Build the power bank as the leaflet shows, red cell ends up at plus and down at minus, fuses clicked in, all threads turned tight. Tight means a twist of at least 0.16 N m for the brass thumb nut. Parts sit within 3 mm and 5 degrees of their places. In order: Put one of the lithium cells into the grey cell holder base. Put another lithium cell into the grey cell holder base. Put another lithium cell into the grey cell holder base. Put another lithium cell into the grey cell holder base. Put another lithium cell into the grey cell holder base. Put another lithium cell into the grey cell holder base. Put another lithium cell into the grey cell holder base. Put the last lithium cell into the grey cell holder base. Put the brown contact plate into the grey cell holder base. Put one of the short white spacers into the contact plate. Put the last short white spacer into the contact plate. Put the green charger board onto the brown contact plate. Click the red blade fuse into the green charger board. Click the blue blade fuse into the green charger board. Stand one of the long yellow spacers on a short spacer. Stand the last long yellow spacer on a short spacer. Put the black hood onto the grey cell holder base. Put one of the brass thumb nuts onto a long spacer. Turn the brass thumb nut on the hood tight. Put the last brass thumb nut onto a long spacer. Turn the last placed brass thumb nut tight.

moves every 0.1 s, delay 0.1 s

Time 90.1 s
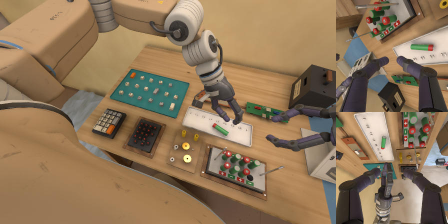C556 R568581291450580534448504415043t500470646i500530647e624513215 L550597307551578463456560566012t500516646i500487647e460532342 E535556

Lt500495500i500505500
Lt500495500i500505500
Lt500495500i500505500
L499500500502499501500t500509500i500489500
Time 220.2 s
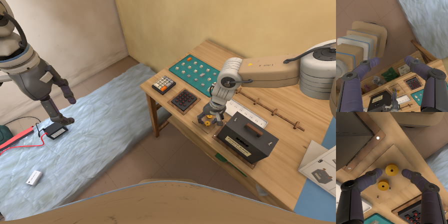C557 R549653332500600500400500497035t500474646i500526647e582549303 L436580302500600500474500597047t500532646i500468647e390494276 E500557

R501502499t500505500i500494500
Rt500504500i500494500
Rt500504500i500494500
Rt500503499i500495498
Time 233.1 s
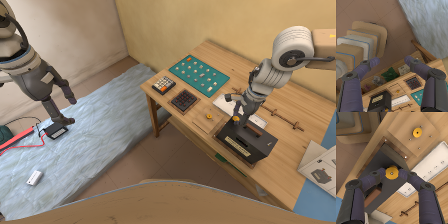C557 R569626321500600500514500599020t500481646i500518646e609533295 L436581302500600500474500597047t500532646i500468647e390494276 E500557

R500497499500496500500t500503499i500496499
R500496499500478500500t500499500i500501500
R500495499500458500500t500497500i500503500
R500494499500448500500t500497500i500503500
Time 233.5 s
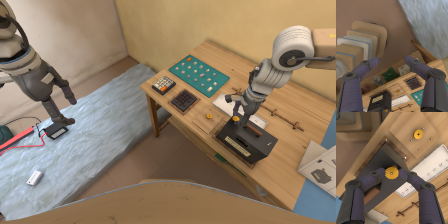C557 R569625321500600500500500600022t500480646i500519646e609532295 L436581302500600500474500597047t500532646i500468647e390494276 E500557

R500494499500446500500e497490501
R500496498500444500500e496489501
R500498498500444500500t500499500i500501500e496492501
R500499499500444500500i500502500
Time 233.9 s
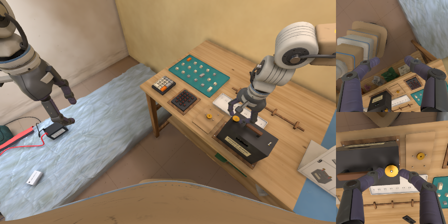C557 R569623321500600500431500572028t500477646i500521646e609528295 L436580302500600500474500597047t500532646i500468647e390494276 E500557

R500499499500445500500
R500498499500446500500
R500499498500446500500e494490502
R500499498500445500500
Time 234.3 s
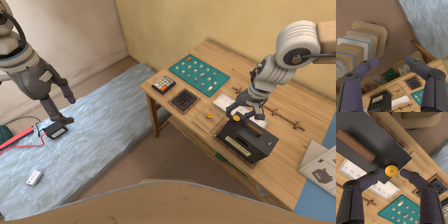C557 R569622321500600500400500500030t500476646i500523646e608525295 L436580302500600500474500597047t500532646i500468647e390494275 E500557

R500498499501444500500
R500499498500444500500
R500499499500445499500e499499501
R501501499500445499500
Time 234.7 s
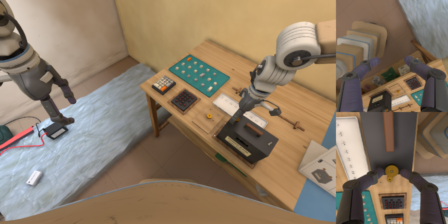C557 R569623321499600500430500428030t500476646i500523646e607522295 L436580302500600500474500597047t500532646i500468647e390494276 E500557

R501502498500445500500
R500503498500444500500e500505501
R500503499500447500500
R500502499500467500500
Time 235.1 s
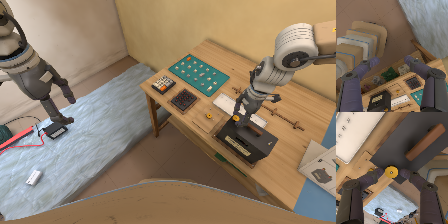C557 R570624321500600500503500400030t500476646i500523646e606523295 L436580302500600500474500597047t500532646i500468647e390494276 E500557

hold
hold
hold
R500498499501502500500t500505500i500495500
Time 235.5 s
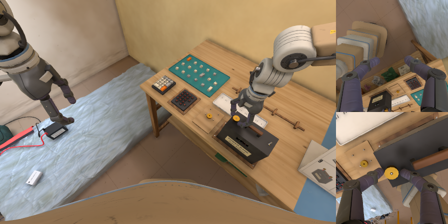C557 R570625321500600500532500405030t500476646i500523646e606523295 L436580302500600500474500597047t500532646i500468647e390494276 E500557

R500498499501505500500
R500499499500510500500t500505500i500495500
R500499499500517500500t500501500i500499500
R500499499500533500500t500505498i500493498
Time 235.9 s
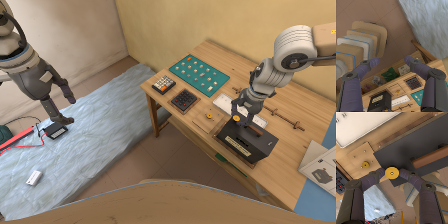C557 R569624321500600500524500403024t500480646i500520647e606523295 L436580302500600500474500597047t500532646i500468647e390494276 E500557

R500499498500549500500t500510496i500486495
R500499498500558500500t500512495i500482493
R500499498500560500500i500484494e503508500
R500499499500560500500t500512496i500484494
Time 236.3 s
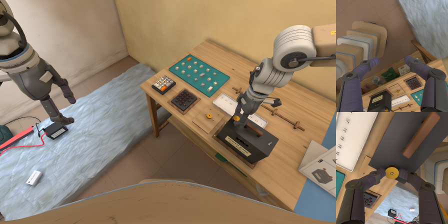C557 R569625321500600500464500407020t500481646i500518646e608527295 L436580302500600500474500597047t500532646i500468647e390494276 E500557

R500499498500558500500
R500498498500558500500e501507500
R500498498500560500500
R500499499500560500500
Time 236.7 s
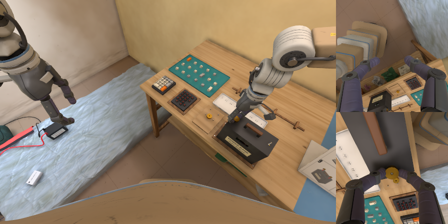C557 R569625321500600500406500466019t500482646i500518646e609530295 L436580302500600500474500597047t500532646i500468647e390494276 E500557

R499499499501560500500e502506501
R499498499501560500500e499499501
R499499499500560501500e497496501
R500499499500559501500
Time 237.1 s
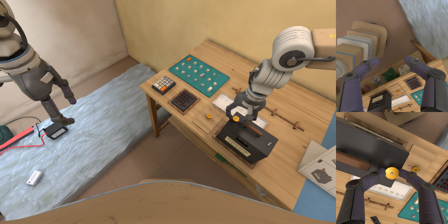C557 R569625321500600500413500550019t500482646i500518646e609532295 L436581302500600500474500597047t500532646i500468647e390494276 E500557

R500498499500560500500
R500498499500559500500
R499499499500556500500
R499499499501535500500
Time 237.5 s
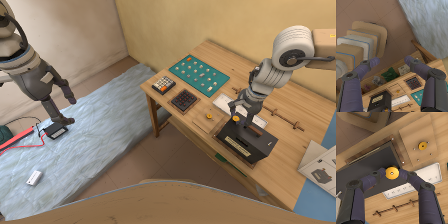C557 R569625321500600500481500598019t500482646i500518646e610534294 L436581302500600500474500597047t500532646i500468647e390494276 E500557

R500498499501514500500
hold
hold
Rt500509497i500487496
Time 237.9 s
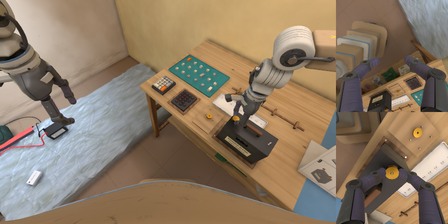C557 R570625321500600500513500599019t500482646i500518646e610535294 L436581302500600500474500597047t500532646i500468647e390494276 E500557

R499497499500496500500t500503499i500496499
R499496500500478500500t500499500i500501500e496488503
R500495500500458500500t500497500i500503500e493480503
R500494499500447500500t500496500i500504500
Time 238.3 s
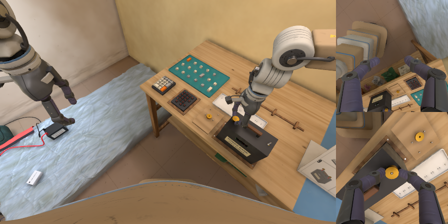C557 R569625321500600500491500600023t500479646i500519647e610534294 L436581302500600500474500597047t500532646i500468647e390494276 E500557

R501495498500445500500i500503500
R500496499500445500500
R500498499500445500500i500501500
R500498499500445500500
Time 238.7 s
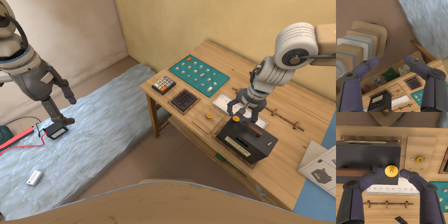C557 R569623321500600500423500564029t500476646i500522647e609529295 L436581302500600500474500597047t500532646i500468647e390494276 E500557

R500498498500446500500i500501500
R500499498500445499500
R500499498500444499500
R500499499500445500500e496491501
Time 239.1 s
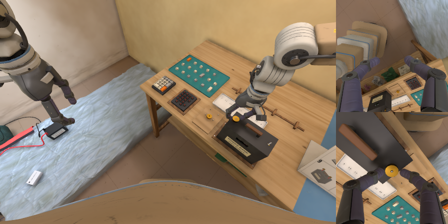C557 R569623321500600500401500489030t500476646i500523647e608527295 L436581302500600500474500597047t500532646i500468647e390494276 E500557

R500498499500446500500
R500498499500446500500
R500499498500445500500
R501501498500444500500
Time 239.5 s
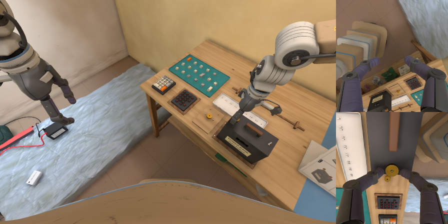C557 R569623321500600500438500421030t500476646i500523647e607523295 L436580302500600500474500597047t500532646i500468647e390494276 E500557

R500502499500446500500e497503502
R500503499500445500500
R500504499500448500500
R501502499501467500500
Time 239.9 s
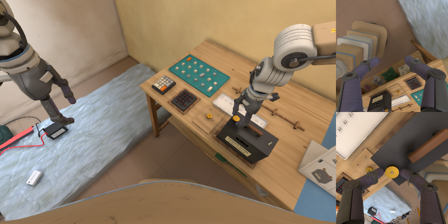C557 R569624321500600499513499401030t500476646i500523647e606523295 L436580302500600500474500597047t500532646i500468647e390494276 E500557

R500499499501488500500
hold
R500499498500500500500
Rt500505500i500495500
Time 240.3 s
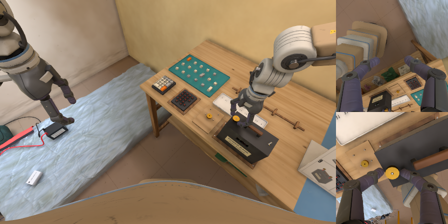C557 R569625321500600500532500405030t500476646i500523647e606522296 L436580302500600500474500597047t500532646i500468647e390494276 E500557

R500499498500502500500
R500498499500505500500t500505500i500495500
R500499498500510500500t500502499i500498499
R500499498500517500500t500506498i500492497
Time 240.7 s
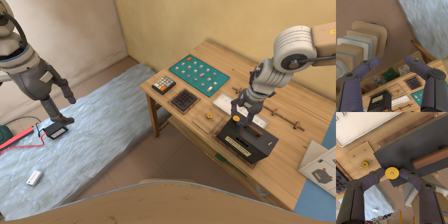C557 R569625321500600500527500404024t500480647i500520647e606523295 L436580302500600500474500597047t500532646i500468647e390494276 E500557

R500499498500533500500t500511496i500485495
R500499499500549500500t500514495i500483494
R500499499500558500500
R500498499500560500500t500513495i500484494
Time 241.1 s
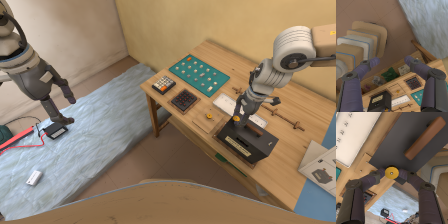C557 R569625321500600500474500404020t500481646i500518646e607525295 L436580302500600500474500597047t500532646i500468647e390494276 E500557

R500498498500559500500
R500499498500559500500e502506500
R500499498500559500500
R500498498500560500500
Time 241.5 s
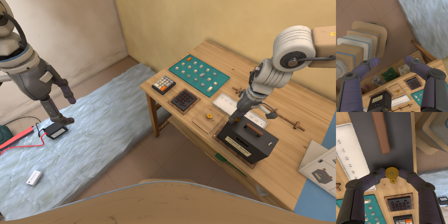C557 R569625320500600500410500456020t500481646i500518646e608529295 L436580302500600500474500597047t500532646i500468647e390494275 E500557

R500498498500559500500
R500499499500560500500e501506501
R500499499501559500500
R499498499501560500500e499498501
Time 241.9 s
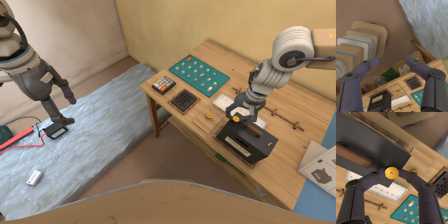C557 R569626321500600500408500540020t500481646i500518646e609533295 L436581302500600500474500597047t500532646i500468647e390494276 E500557

R499498499500558500500
R499498499500559501500
R499499499500560501500e501505500 Le501501501
R500499499500555500500
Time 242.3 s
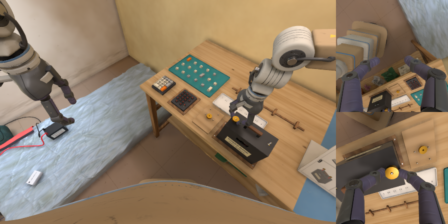C557 R569625320500600500470500595020t500481646i500518646e610533294 L436580302500600500474500597047t500532646i500468647e390494276 E500557

R499498499500535500500
R499498500500514500500
hold
hold
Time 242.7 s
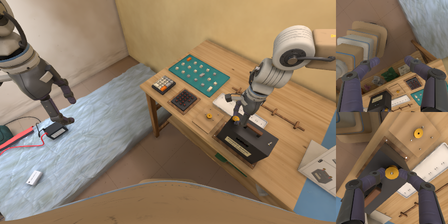C557 R569625321500600499512501599020t500481646i500518646e610534294 L436580302500600500474500597047t500532646i500468647e390494276 E500557

Ri500485494
R500498499t500506498i500492498
R500497499501496500500t500499500i500501500
R500496499501478500500t500498500i500502500
R500495500500458500500t500497500i500504500e495485502
R500494499500447499500e493481503
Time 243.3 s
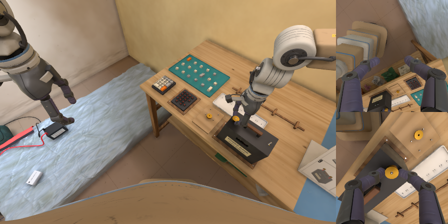C557 R569625321500600500500500600024t500479646i500520646e610534294 L436580302500600500474500597047t500532646i500468647e390494276 E500557

R500494499500444499500e495485502
R500496498500445500500t500499500e497491501
R500498499500445500500i500501500e498498501
R500499499500446500500
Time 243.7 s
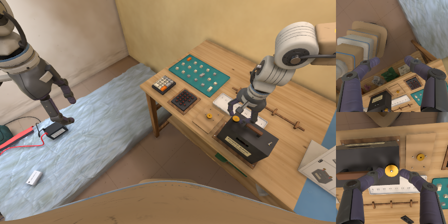C557 R569623321500600500429500571029t500477646i500522646e609527295 L436580302500600500474500597047t500532646i500468647e390494276 E500557

R500499499500446500500
R500499498500445499500
R500498498500445499500e494492502
R500498498500444500500
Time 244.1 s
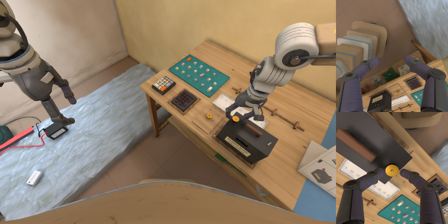C557 R569623321500600500400500500030t500476646i500523647e608527295 L436581302500600500474500597047t500532646i500468647e390494276 E500557

R500498499500446500500
R500499499500445500500e494492502
R500500499500446500500
R500500499500446500500e498499501
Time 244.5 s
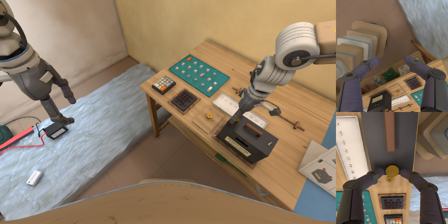C557 R569623321500600500431500427030t500476646i500523647e606523295 L436580302500600500474500597047t500532646i500468647e390494276 E500557

R500502498500445500500e500507501
R500503498500446500500
R501503499500450499500
R501502499501467500500e499503501
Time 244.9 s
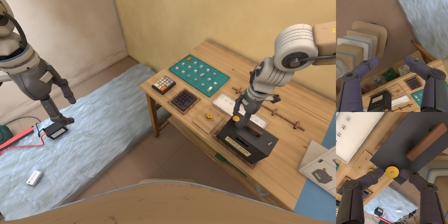C557 R569624320500600500503500400030t500476646i500523647e606523295 L436580302500600500474500597047t500532646i500468647e390494276 E500557

R500500499501487500500
hold
hold
R499498498500502500500t500506500i500495500
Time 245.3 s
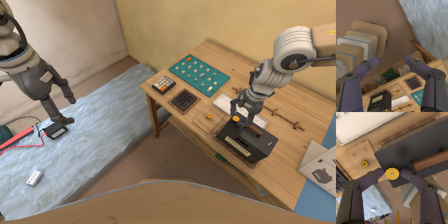C557 R569625321500600500532500405030t500476646i500523647e606524295 L436580302500600500474500597047t500532646i500468647e390494276 E500557

R499498498500505500500
R499499498500510500500t500506500i500495500
R500499498500517500500t500502499i500498499
R500499498500533500500t500506497i500492497
